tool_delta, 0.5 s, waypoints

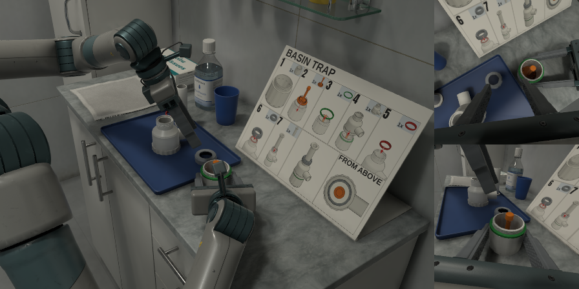R 9 630 831, -10 33 94, 99 0 10, 71. L -48 548 896, 44 89 5, 18 -3 -98, 70. Base. Camera 660, 1 54 84, 100 -2 0

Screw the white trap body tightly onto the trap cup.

R500500500500500500490 L454385463506448484500 B500500500
